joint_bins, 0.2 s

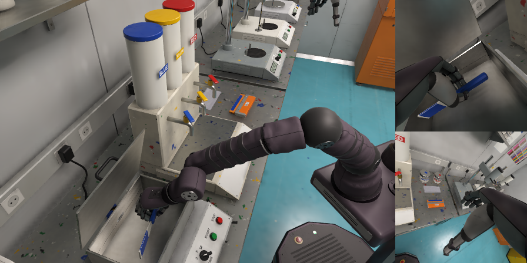R joints -64 21 -9 68 -38 84 51, 484 70 1455, 0 0 -100, 100 0 0, 114, tips 15 -24 137, 21 109 141, 4 109 141, -13 110 136, -28 111 118. L joints -75 -24 -138 93 -23 8 -8, 249 849 995, 9 11 -99, -61 -78 -14, 10, tips 14 -28 139, 19 -53 140, 4 -53 140, -13 -53 136, -27 -51 121. Torso joints 589. Camera -318 940 1839, 69 -31 -66, -41 -91 0

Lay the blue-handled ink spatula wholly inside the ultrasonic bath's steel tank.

128 128 128 128 128 128 128 255 128 128 128 128 128 128 128 128 128 128 128 128 128 128 128 120 122 118 129 126 120 129 0 128 128 128 128 128 128 128 128 128 128 128 128 128 128 128 128
